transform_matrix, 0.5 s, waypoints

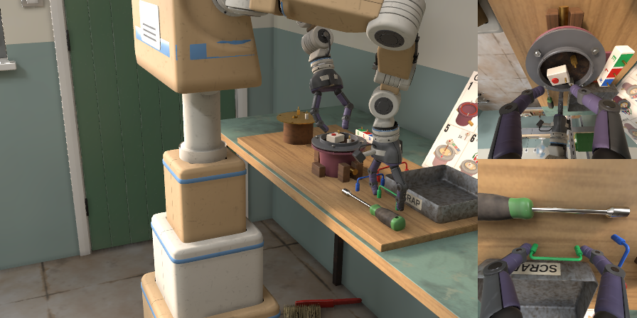R 343 -352 37, 10 0 -99, 1 100 0, 79, tips 0 -51 146, 0 46 146. L 331 -125 153, 0 -47 -88, 100 0 0, 42, tips 0 29 146, 0 -29 147. Base. Camera -451 -1400 591, 35 87 -34, 93 -37 -1
right matrix: -0.994 0.007 0.105 0.343 0.007 1.000 -0.003 -0.352 -0.105 -0.003 -0.994 0.037; gripper: 0.079; thumb: 0.000 -0.051 0.146; index: 0.000 0.046 0.146
left matrix: 0.002 1.000 -0.005 0.331 0.882 -0.004 -0.471 -0.125 -0.471 -0.003 -0.882 0.153; gripper: 0.042; thumb: 0.000 0.029 0.146; index: 0.000 -0.029 0.147
base: 0.000 0.000 0.000

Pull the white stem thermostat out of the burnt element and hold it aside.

right matrix: -0.994 0.007 0.105 0.343 0.007 1.000 -0.001 -0.352 -0.105 0.000 -0.995 0.036; gripper: 0.065; thumb: 0.000 -0.042 0.146; index: 0.000 0.034 0.146
left matrix: -0.111 0.992 0.061 0.332 0.872 0.127 -0.472 -0.123 -0.476 0.001 -0.879 0.147; gripper: 0.041
